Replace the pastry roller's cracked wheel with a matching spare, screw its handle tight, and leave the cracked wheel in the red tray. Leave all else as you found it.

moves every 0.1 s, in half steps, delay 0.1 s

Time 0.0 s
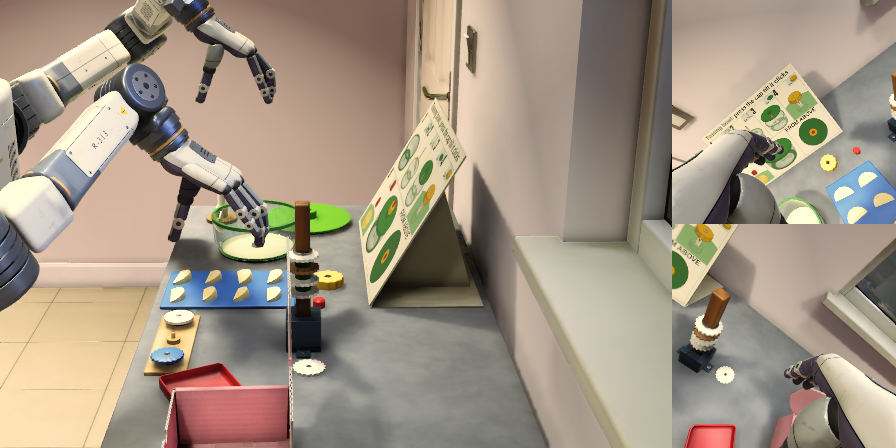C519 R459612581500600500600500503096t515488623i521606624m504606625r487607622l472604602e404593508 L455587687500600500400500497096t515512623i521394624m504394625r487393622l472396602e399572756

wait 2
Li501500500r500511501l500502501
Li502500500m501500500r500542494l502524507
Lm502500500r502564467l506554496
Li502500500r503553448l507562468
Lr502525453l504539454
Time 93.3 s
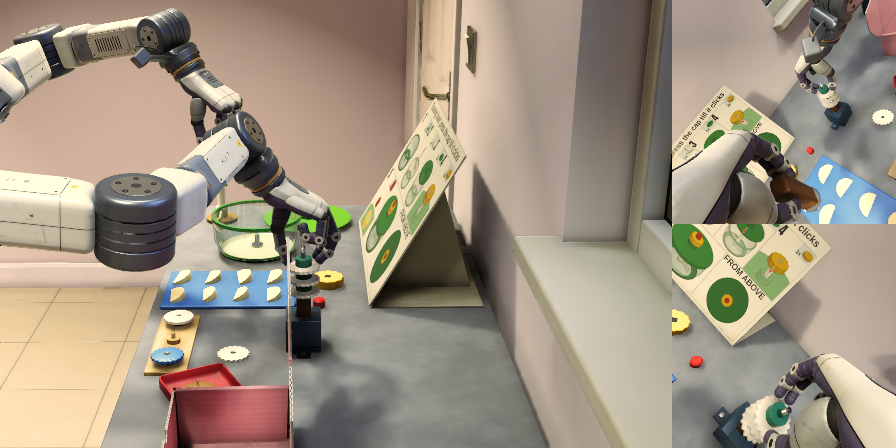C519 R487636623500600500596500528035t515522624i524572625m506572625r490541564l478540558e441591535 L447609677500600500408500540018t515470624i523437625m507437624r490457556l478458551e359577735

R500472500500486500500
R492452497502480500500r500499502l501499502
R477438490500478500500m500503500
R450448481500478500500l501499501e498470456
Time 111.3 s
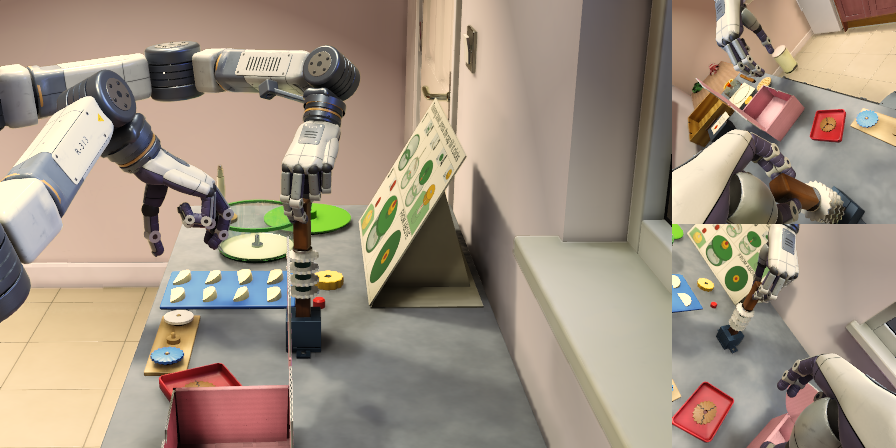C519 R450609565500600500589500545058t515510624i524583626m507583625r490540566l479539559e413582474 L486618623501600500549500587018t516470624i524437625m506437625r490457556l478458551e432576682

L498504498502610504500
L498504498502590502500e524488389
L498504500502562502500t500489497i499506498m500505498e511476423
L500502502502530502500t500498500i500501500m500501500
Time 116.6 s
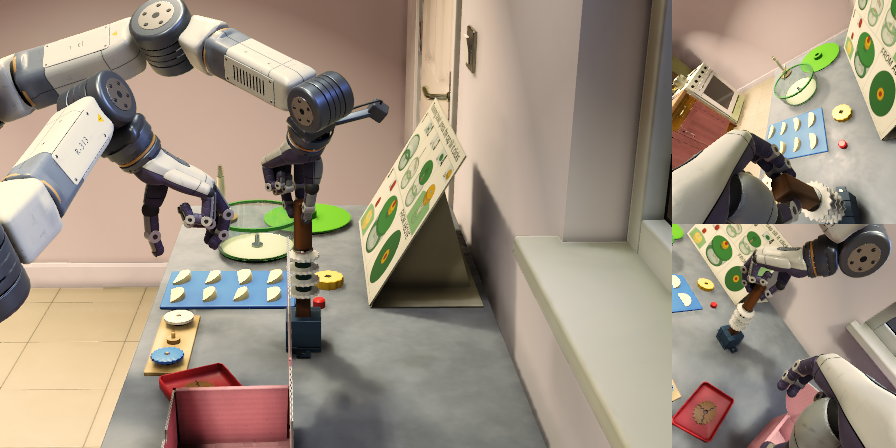C519 R451609565500600500589500545058t515510624i524583626m507583625r490540566l479539559e413582474 L486618622500600500541500409018t515470624i523437625m506437625r490460558l479460553e434554649

L500500502500590500500
L500500500500610500500r499499499l500499499
L500500500500618500500
L500500500500620500500e475480597
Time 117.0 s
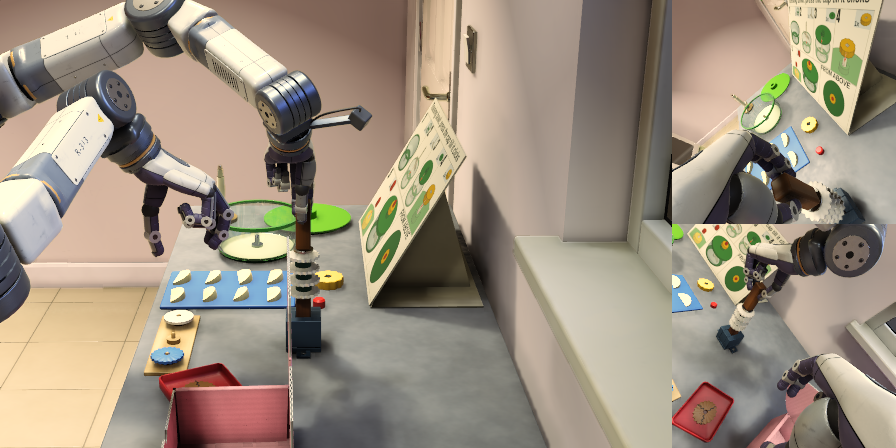C519 R450609565500600500589500545058t515510624i524583626m507583625r490540566l479539559e413582474 L486618623500600500483500401018t515470624i524437625m506437625r490459557l478459551e430546660

L500500500500622500500t501480493r500498499
L500500500500622500500
L500500500500622500500e462504608
L498500500498620500500
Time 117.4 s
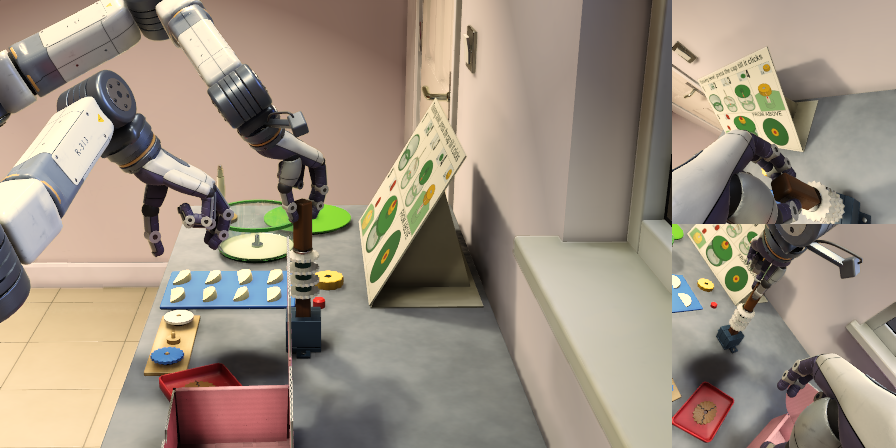C519 R451609565500600500589500545058t515510624i524583626m507583625r490540566l479539559e413582474 L486618623500600500417500444018t515470624i524437625m506437625r490457556l478458551e424545680

L498500500498620502500e459524602
L500500500500614500500
L500500502500604500500
L500502500498594500500
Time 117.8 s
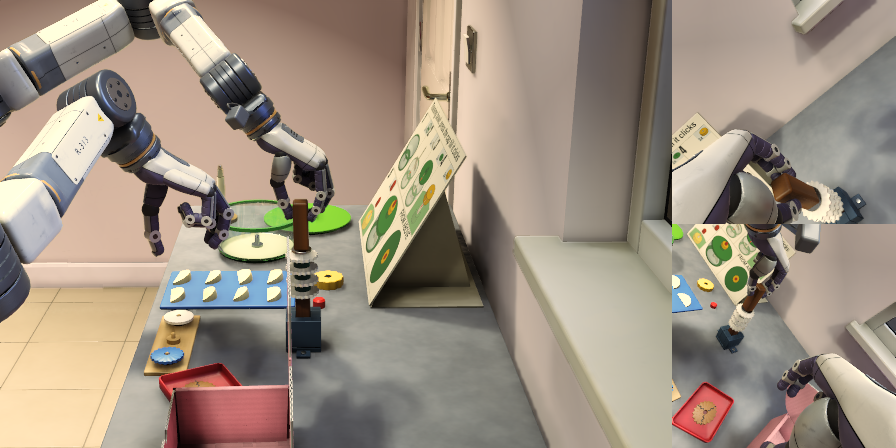C519 R451608565500600500589500545058t515510624i524583626m507583625r490540566l479539559e413581474 L486618622500600501402500518018t515470624i524437625m506437625r490457556l478458551e417551697

L502502502498590502500
L502500500498588500500
L502500502500588500500
L500502502500590500500t501480494i498512496m500508497
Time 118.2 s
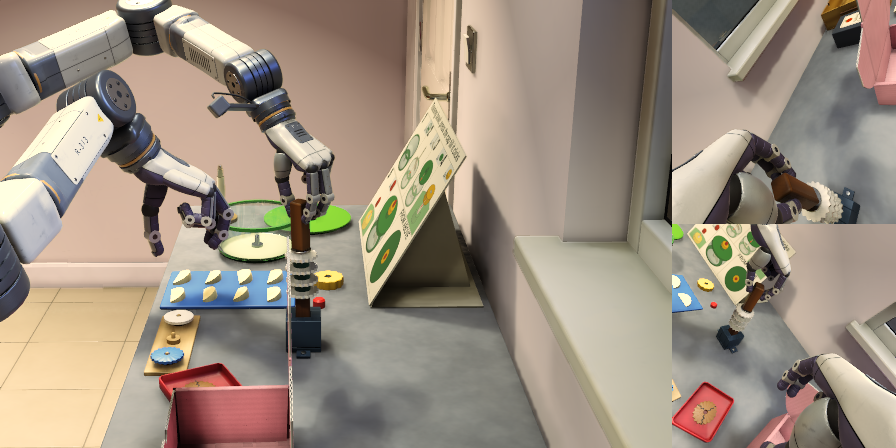C519 R450609565500600500589500545058t515510624i524583626m507583625r490540566l479539559e413582474 L486618622500600500428500569018t515470624i524437625m506437625r490457556l478458551e417562703

L500500500500596500500
L500500500500602500500
L500500500500610500500e549544439
L500502500500618500500
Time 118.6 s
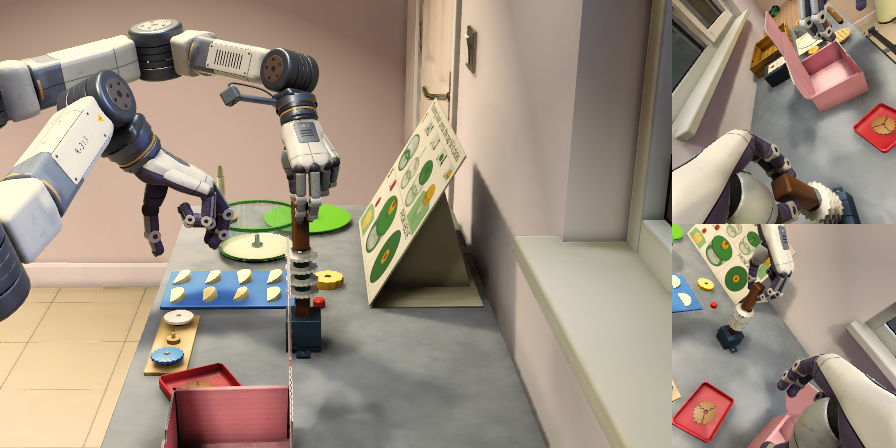C519 R450609565500600500589500545058t515510624i524583626m507583625r490540566l479539559e413582474 L486618623500600500483500599018t515470624i523438625m506437625r490457556l478458551e424573697

L500502498500622500500
L500502498500622500500e557508376
L500502498502622500500
L500500500502612498500
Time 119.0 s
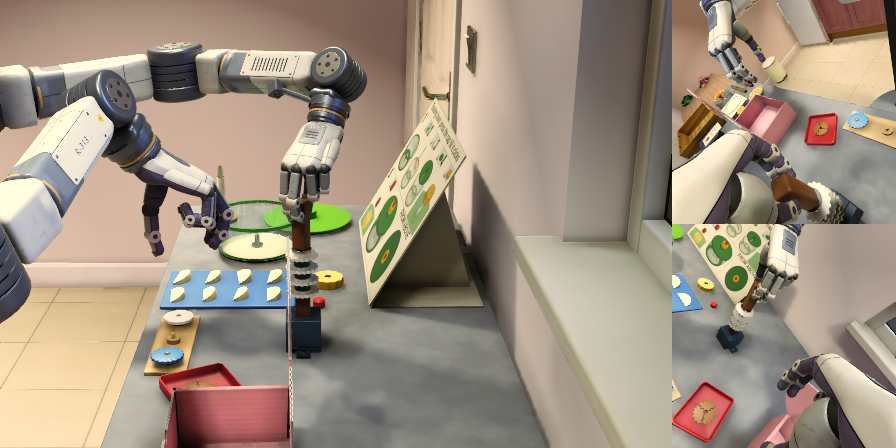C519 R451609565500600500589500545058t515510624i524583626m507583625r490540566l479539559e413582474 L486618623500600499558501582018t515470624i523438625m506437625r490457556l478458551e434575675

L500500498502588500500e526490387
L500500500502560500500t501487497i499508498m500506498e511476423
L500500502t500497499i500502499m500501499
L500500504502504498500t500502500i500498500m500499500
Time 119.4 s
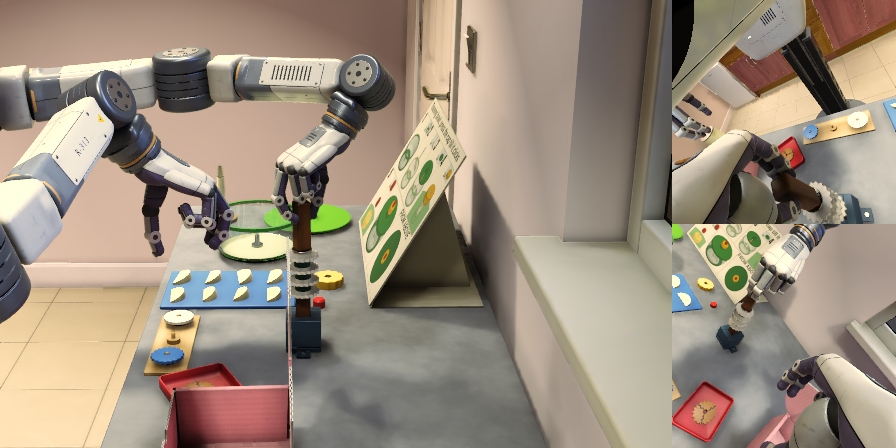C519 R451609565500600500589500545058t515510624i524583626m507583625r490540566l479539559e413582474 L486618622500600499591501541019t515471624i523438626m507437625r490457556l478458551e437573659

L500500504502474500500t500503500i500496500m500496500
L500500502502446500500t500506500i500492500m500493500r500501501l500500501e490494563
L500502502502414500500t501508500i500491500m500490500r500502504l501502503
L500500502500392500500t501506500m500494500l500501503e465488626
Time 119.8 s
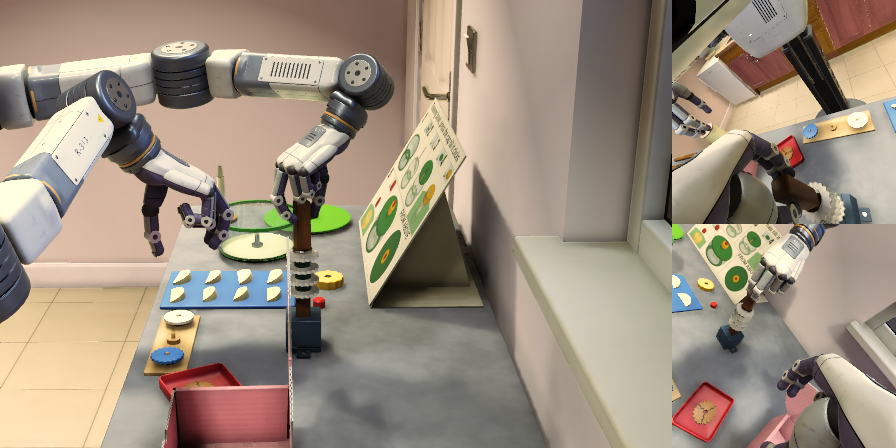C519 R451609565500600500589500545058t515510624i524583626m507583625r490540566l479539559e413582474 L486618622500600500581500558029t515475624i523432625m507432625r490458556l478458551e436572669

L500500502498380500500t500503500i500497500r500501507l501502505
L500498502498378498500r500501505l500501503e441476626
L500498500500378498500r500500504
L498498498498380498500t500499500r500500502l500500502e438448586
